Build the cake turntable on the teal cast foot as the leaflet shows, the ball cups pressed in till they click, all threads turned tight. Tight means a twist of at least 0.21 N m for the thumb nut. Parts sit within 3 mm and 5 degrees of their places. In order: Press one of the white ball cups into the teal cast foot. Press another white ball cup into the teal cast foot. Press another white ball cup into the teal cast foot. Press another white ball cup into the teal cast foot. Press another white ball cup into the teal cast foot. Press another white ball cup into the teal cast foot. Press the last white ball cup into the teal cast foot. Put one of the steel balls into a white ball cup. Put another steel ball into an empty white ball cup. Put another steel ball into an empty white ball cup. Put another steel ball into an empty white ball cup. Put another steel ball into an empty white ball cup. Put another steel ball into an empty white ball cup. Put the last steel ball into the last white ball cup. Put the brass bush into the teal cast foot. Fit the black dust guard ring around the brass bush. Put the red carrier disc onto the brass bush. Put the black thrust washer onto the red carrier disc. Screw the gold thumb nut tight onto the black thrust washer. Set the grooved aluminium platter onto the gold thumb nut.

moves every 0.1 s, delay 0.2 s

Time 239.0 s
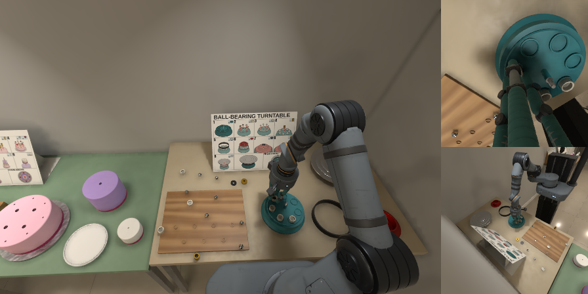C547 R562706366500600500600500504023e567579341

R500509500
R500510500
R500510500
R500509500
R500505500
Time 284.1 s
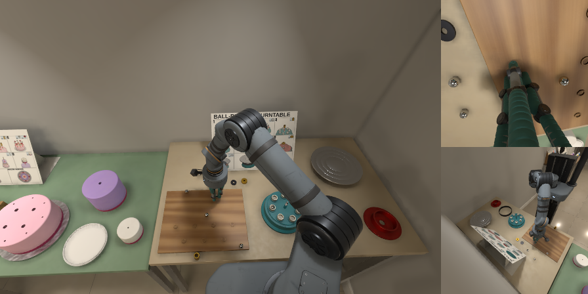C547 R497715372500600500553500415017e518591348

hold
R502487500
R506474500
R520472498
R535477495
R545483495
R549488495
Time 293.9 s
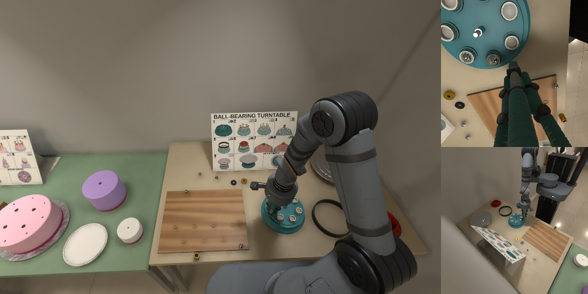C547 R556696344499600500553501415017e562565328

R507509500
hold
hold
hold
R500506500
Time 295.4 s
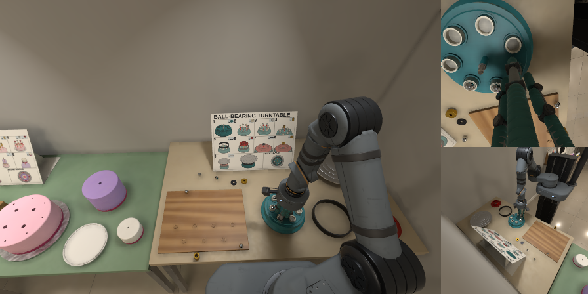C547 R565703344500600500553500415031e567571333

R478481486e488484478
R464494478
R456503475499500500500e465500487
R455506473
R456508472
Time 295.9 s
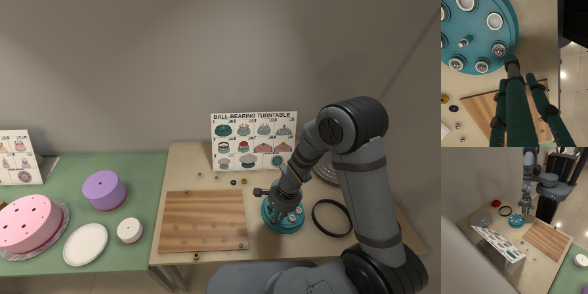C547 R551696335500600500553500415040e558565322

R456508473
R458508475
R463509478
R472510484
R481510489
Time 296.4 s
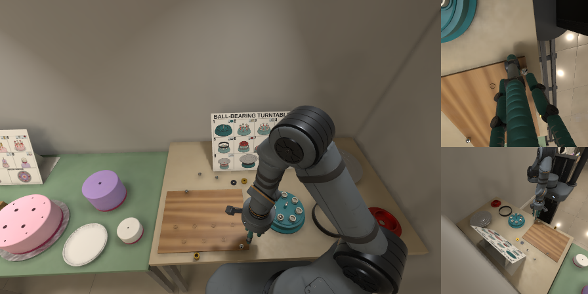C547 R531700322500600500553500415040e539567318

R490506495
R496502499
hold
hold
hold
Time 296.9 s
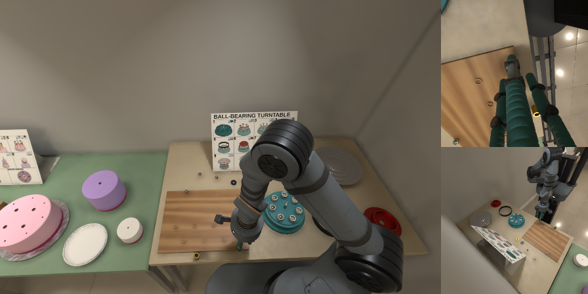C547 R524704318500600500553500415040e530572314

hold
R499509501500500500493
R499518501
R500521500
R500519500
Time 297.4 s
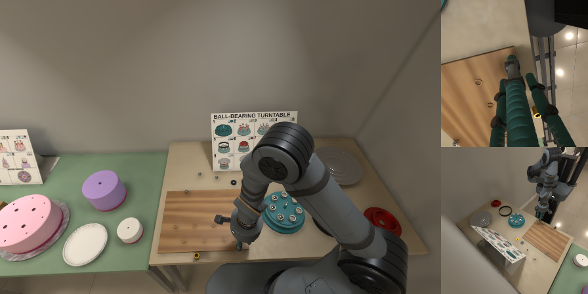C547 R523708318500600499553499415033e531576314

R500515500
R500511500
hold
hold
R500500501
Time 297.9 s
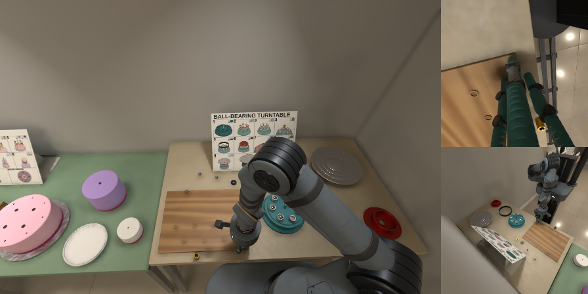C547 R523715318500600499553499415033e530583313

hold
R500500500500500500479
hold
hold
hold
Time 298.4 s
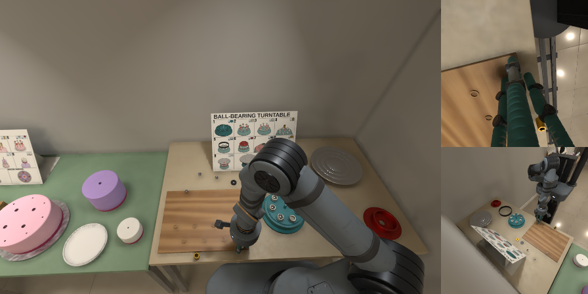C547 R523715319500600500553500415027e531583313

hold
hold
R500500500500500500493
R500500500500500500504
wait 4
R502486501
R506472503
R520471509
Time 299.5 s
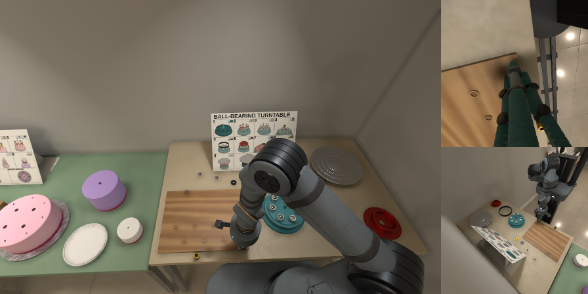C547 R523715319500600500553500415017e531583313

R535477515
R545483519
R549488520e543489508
R549491520e546494502
R549491520
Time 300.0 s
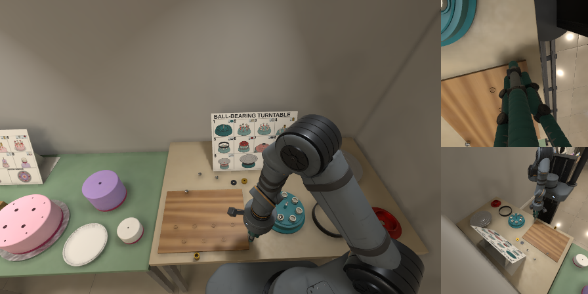C547 R537702325500600499553500415017e544570316

R549490521
R549491522501500499500
R546494520
R541497518
R530505514
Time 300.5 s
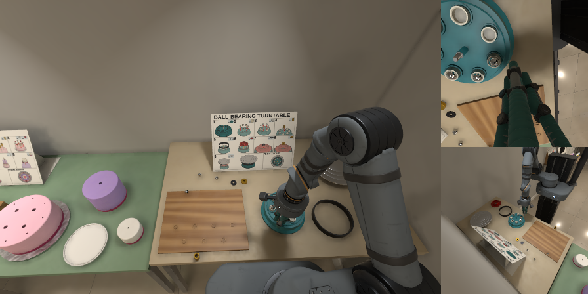C547 R565697337499600500553500415017e572567320

R518511508
R508509504
hold
R500500500
hold
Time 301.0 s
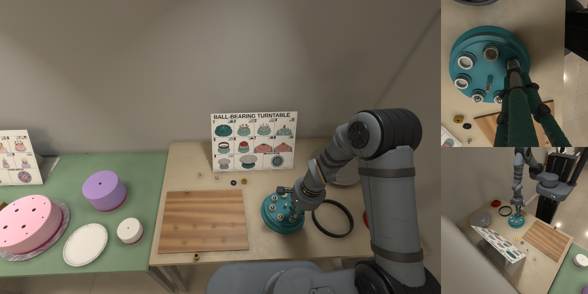C547 R577700342500600500553500415017e578570323

R500501500
R500505500
R500508500
R500508500
R500506500
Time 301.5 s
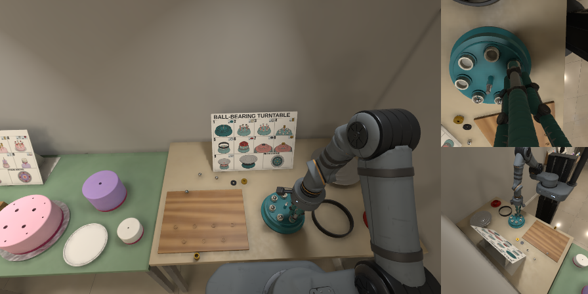C547 R577701342500600500553500415017e578571324

hold
R500501500500500500513
hold
hold
hold
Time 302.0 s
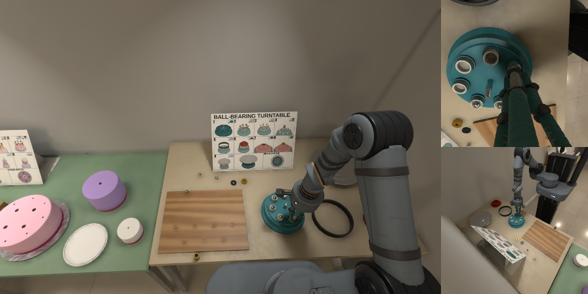C547 R577703342500600500553500415020e578573325

hold
hold
R499486501
R496473503500500500509
R484471511
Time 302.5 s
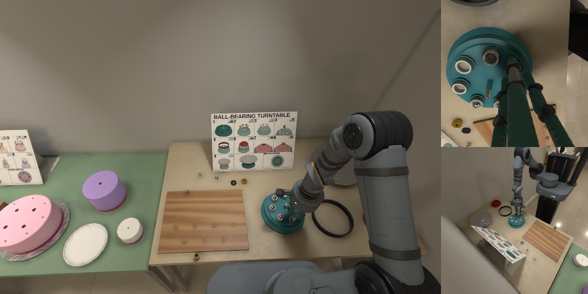C547 R577703342500600500553500415031e578573325

R472478520
R464490529
R460501532
R459505531e474512519
R459505530
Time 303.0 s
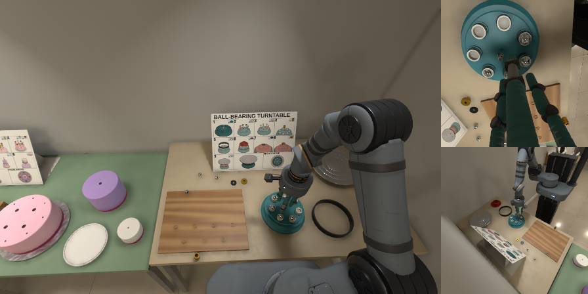C547 R562692354500600500553500415040e568567326

R459505530
R458505532
R458506532
R459505531
R460505530
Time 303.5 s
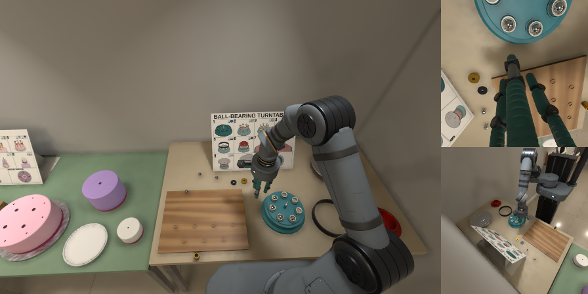C547 R539695370501600499553499415040e553574338

R460505531
R459505532
R458505531
R459506531
R460507530
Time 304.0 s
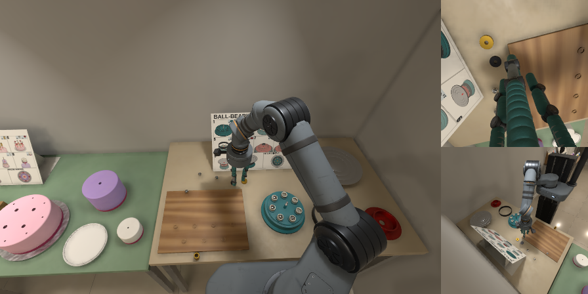C547 R516697387501600499553499415040e537584349

R464509528
R469513524
R479517516
R489518509
R497511504
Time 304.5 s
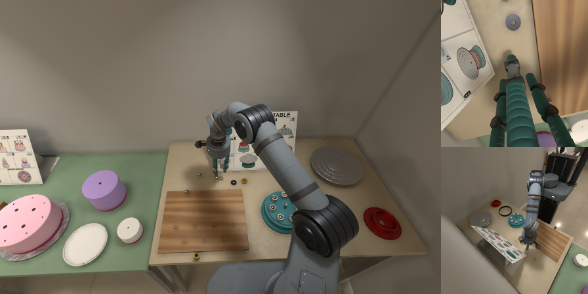C547 R499703399501600499553499415040e525594357

hold
R500500500501500501500
hold
R500500500
R500501500500500500493
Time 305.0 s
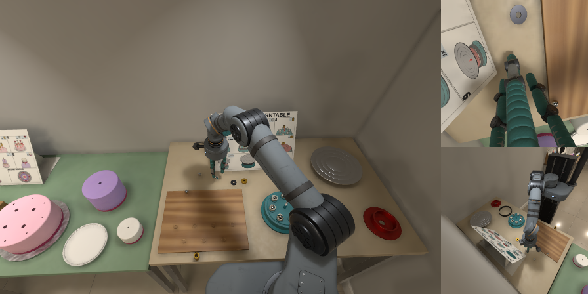C547 R498707401500600500553500415040e522599360

R500509500
R500518500
R500522500e499517502
R499520500e500516500
R500515500
R500511500
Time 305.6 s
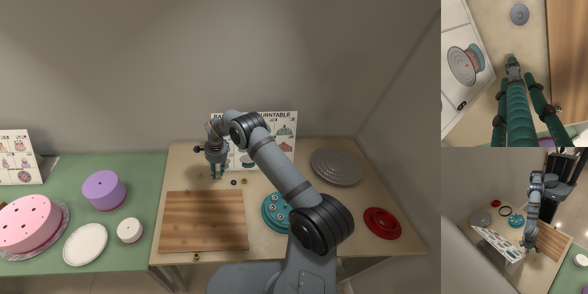C547 R498712401500600500553500415033e522603360

hold
hold
hold
R500500500
R500500500500500500479
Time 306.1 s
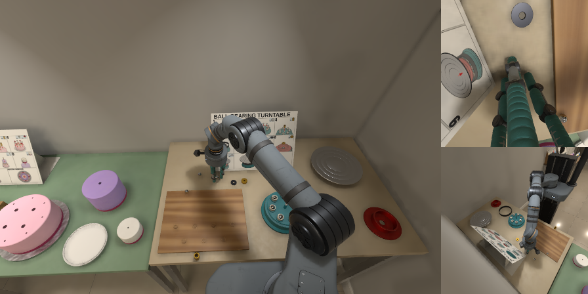C547 R498718401500600500553500415033e521608361

hold
R500500500
hold
hold
hold
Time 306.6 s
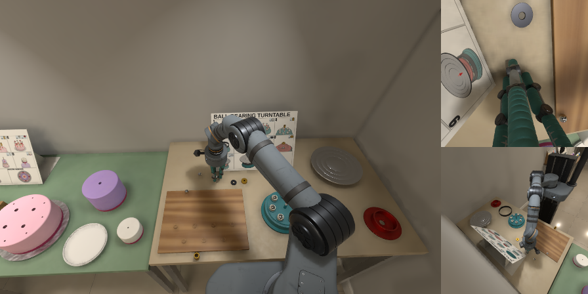C547 R498718401500600500553500415020e521608361

hold
R500500500500500500493
R500500500500500500504
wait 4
R502486499
R507472497
R522470491
R537477484
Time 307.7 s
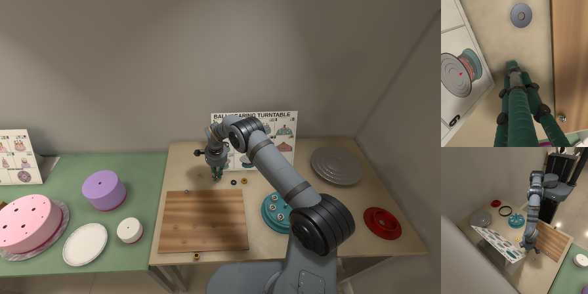C547 R498716400500600500553500415017e522606360

R546484481
R549489479
R549491479
R549491479
R549491479
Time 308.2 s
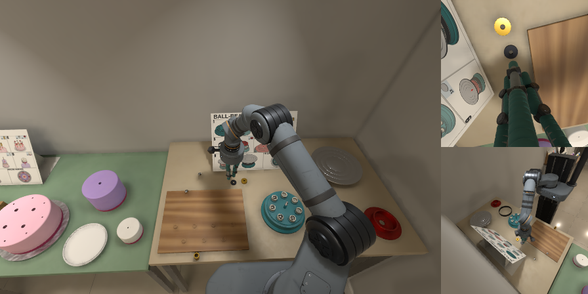C547 R517704393500600501553501415017e537590354

R549491479e535485483
R549491479
R549491479
R549491479
R548492480
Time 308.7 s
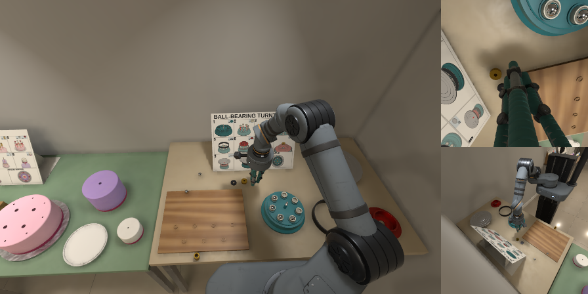C547 R546699381500600501553501415017e560579343

R546494481
R541498482
R529506487
R517512493
R508510497
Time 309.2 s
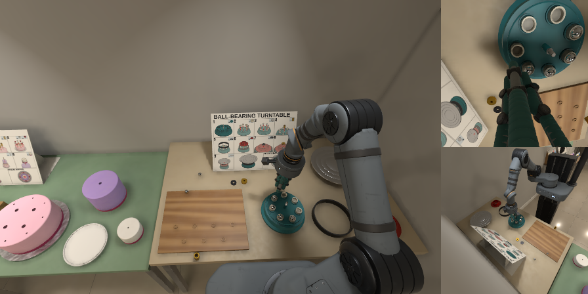C547 R570696371499600500553501415017e575575337

hold
hold
hold
R500504500
R500508501
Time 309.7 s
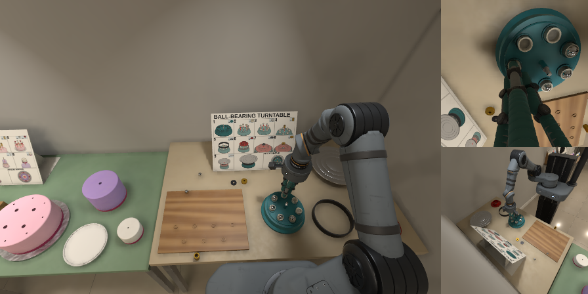C547 R574699369500600500553500415017e576576337

R500509501
R500506500
hold
R500501500500500500513
R500500500
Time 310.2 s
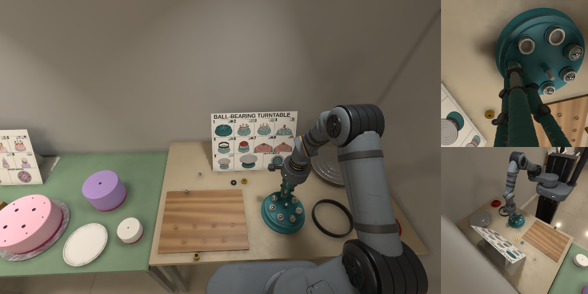C547 R574703369500600500553500415017e576579339

hold
hold
hold
hold
R497487501
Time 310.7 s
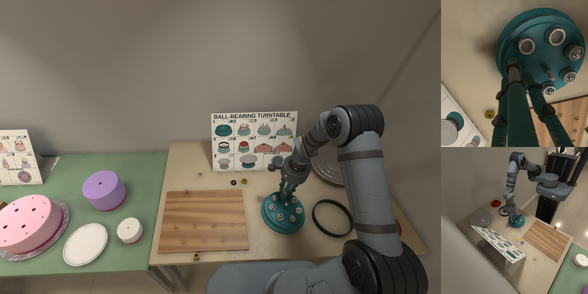C547 R574703370500600500553500415031e576579339

R492475503500500500509
R477479509
R461491514
R452500519e469508512
R451504520e469512512
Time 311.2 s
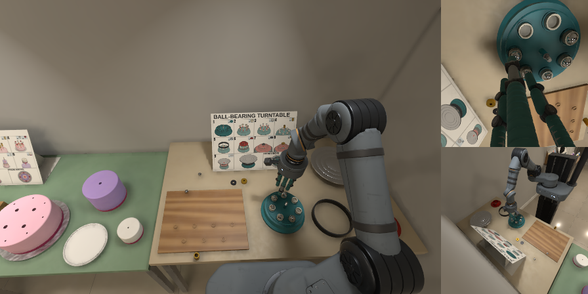C547 R564695373500600500553500415040e569574339

R452505518
R452505518
R451505518
R451505519
R451505519
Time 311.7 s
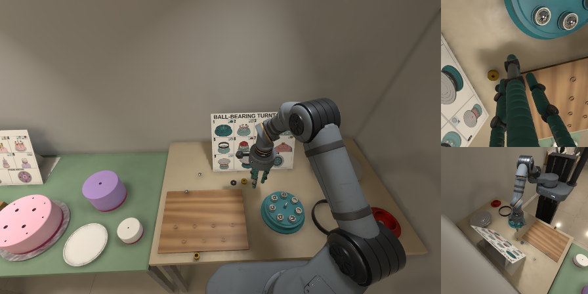C547 R538698383500600499553499415040e552581346

R452505518
R452505518
R452505519
R452505519
R452505518
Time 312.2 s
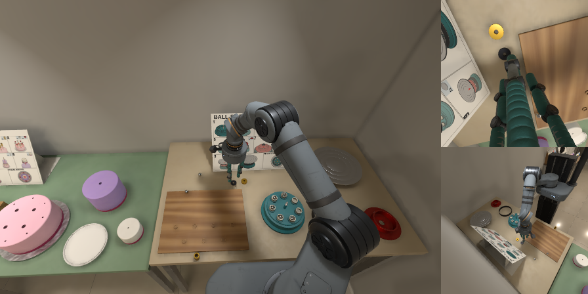C547 R511701393500600499553499415040e533589353

R452505518
R452505518
R455506517
R461507515
R471509512
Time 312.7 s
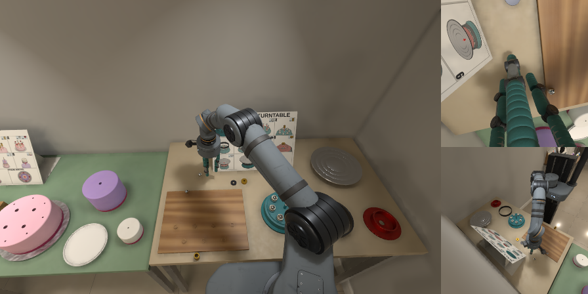C547 R485703402500600499553499415040e514601360

R481510508
R490507505
hold
hold
hold
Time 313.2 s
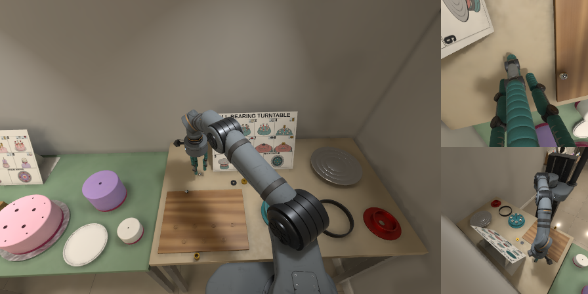C547 R476707406500600499553499415040e506609361

R500509500501500500493
R500518500
R500522500
R500520501
R500516500
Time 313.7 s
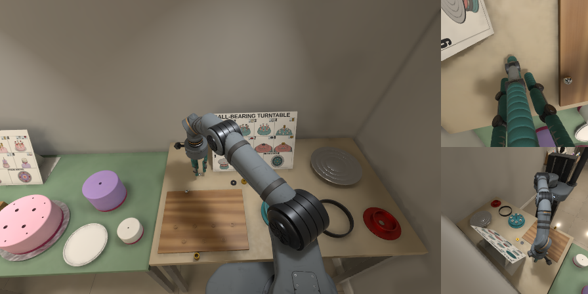C547 R476713406500600500553500415033e505613362

R500511500
R500506500
hold
hold
hold
